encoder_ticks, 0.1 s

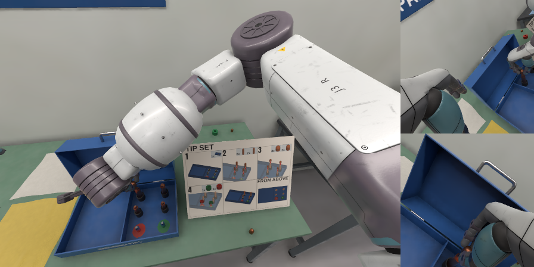R joints 124 4 -116 119 -130 81 -58, 535 187 136, 5 -2 -100, 100 7 5, 9, tips 22 40 153, 30 70 154, 6 70 155. L joints 79 110 -52 125 108 -52 -10, 487 496 357, 1 1 -100, -90 44 -1, 119, tips 22 14 152, 30 -130 154, 6 -130 154. Torso joints 479. Base. Head -10 42. Camera 199 -14 648, 73 -13 -67, -17 -98 0
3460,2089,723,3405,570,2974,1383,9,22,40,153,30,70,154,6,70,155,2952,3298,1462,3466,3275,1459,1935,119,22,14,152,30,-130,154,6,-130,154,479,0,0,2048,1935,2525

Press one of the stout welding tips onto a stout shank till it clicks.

3452,2088,716,3402,559,2972,1389,0,22,54,149,30,63,152,6,63,151,2952,3298,1461,3466,3275,1459,1934,119,22,14,152,30,-130,154,6,-130,154,479,0,0,2048,1935,2525
